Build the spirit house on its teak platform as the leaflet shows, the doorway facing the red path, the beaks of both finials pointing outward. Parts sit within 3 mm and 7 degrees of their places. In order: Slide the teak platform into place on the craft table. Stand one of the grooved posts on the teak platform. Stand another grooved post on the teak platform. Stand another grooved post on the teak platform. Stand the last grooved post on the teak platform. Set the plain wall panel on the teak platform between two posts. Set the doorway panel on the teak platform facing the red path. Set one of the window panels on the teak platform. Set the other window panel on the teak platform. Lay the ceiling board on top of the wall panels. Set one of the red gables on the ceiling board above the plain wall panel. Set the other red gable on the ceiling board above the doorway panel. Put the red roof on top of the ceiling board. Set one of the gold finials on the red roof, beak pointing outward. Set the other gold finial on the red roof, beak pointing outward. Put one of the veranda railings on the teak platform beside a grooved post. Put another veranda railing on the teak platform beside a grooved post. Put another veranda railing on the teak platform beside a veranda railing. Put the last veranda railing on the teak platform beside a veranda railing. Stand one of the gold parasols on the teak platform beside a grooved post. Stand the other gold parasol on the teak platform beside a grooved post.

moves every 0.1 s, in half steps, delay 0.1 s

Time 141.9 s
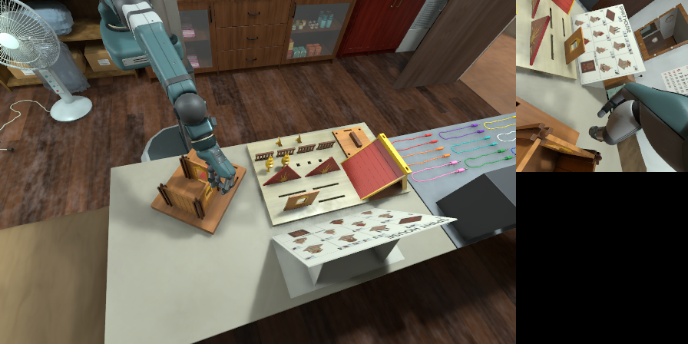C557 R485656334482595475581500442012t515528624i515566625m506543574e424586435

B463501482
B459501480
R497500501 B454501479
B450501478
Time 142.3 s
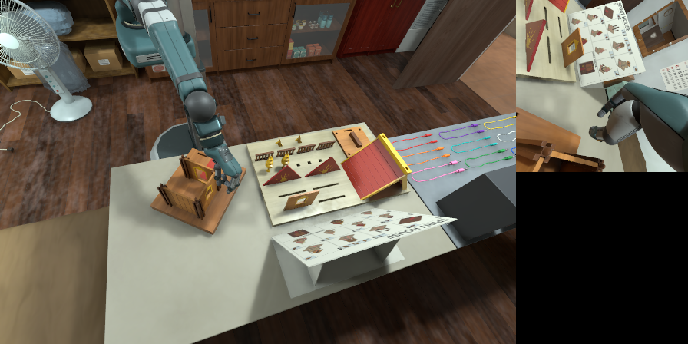C557 R491656337481595476577500437012t515528624i515566625m506543574e436586441

B446501475
B442501473
B439502471
R500498500 B437502470
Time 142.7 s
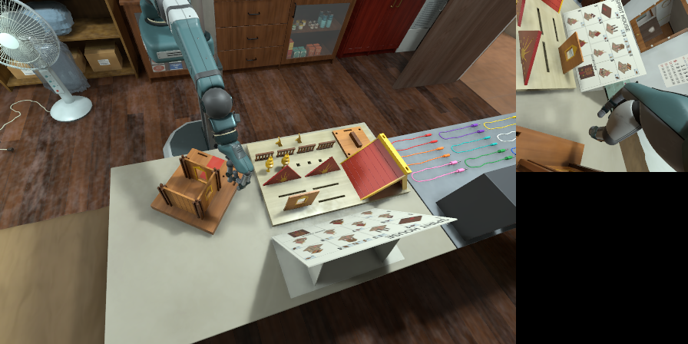C557 R499656339479595478573500431012t515528624i515566625m506543574e453586448

B434502470
R500500500 B432502469
B430502468
B428502467
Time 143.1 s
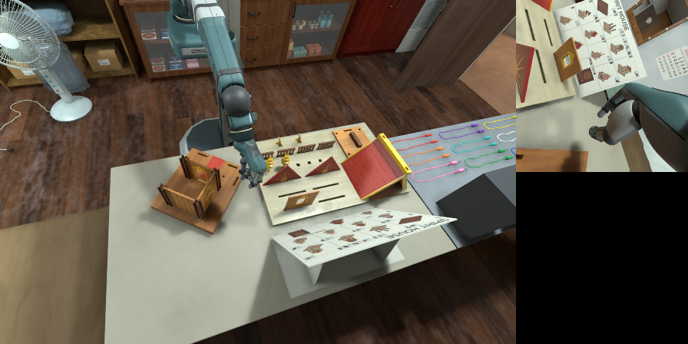C557 R510656342477595480565500424012t515528624i515566625m506543574e474586454

B427502466
B426503466
B427503466
B428502467
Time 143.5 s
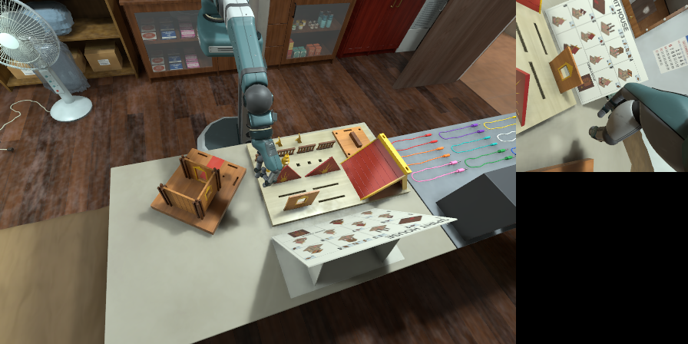C557 R520656343475595483556500417012t515528624i515566625m506543574e497586459

B428502468
B428502467
B430503467
B433502469
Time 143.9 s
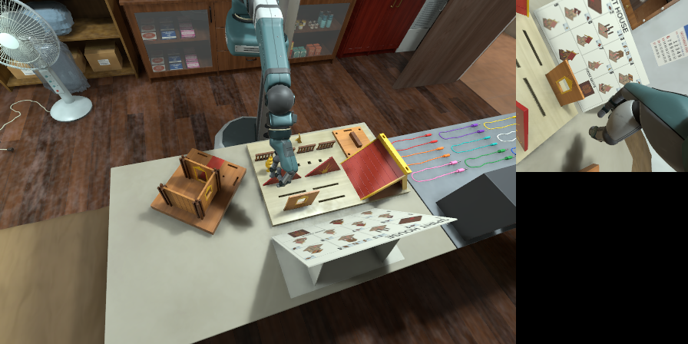C557 R531656343473595485547500412012t515528624i515566625m506543574e520586461

B435502471
B437502472
B440502472
B444502475
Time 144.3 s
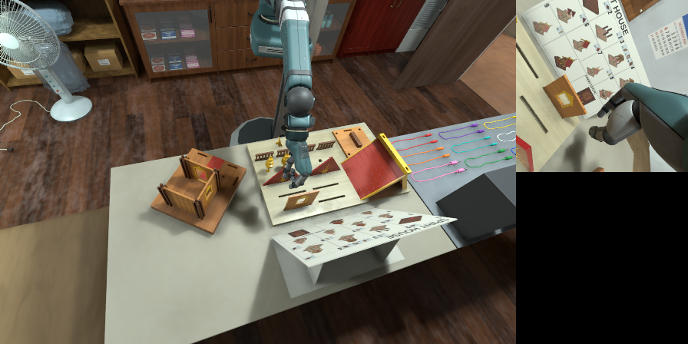C557 R540656343472595488540500408012t515528624i515566625m506543574e540586461

B447502476
B451501479
B456501482
B460501482
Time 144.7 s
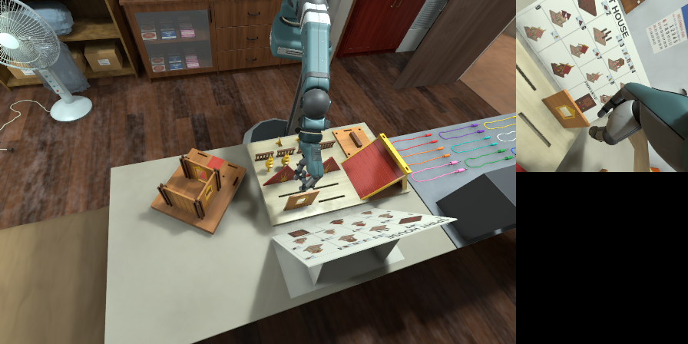C557 R550656341471595490533500406012t515528624i515566625m506543574e556586459

R500500500 B465501483
B470501487
B475501490
B480501492
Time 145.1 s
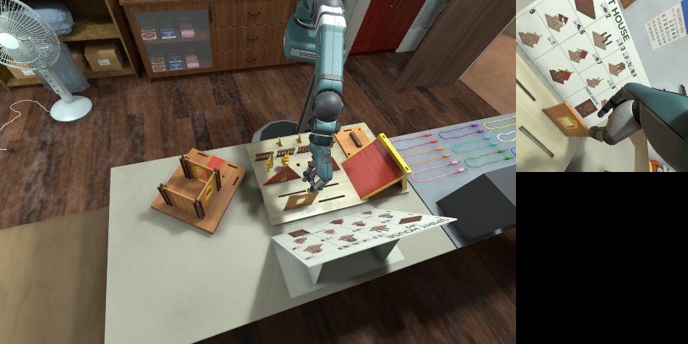C557 R554656340471595491529500404012t515528624i515566625m506543574e566586457

R499498502 B486501494
B492501496
hold
hold
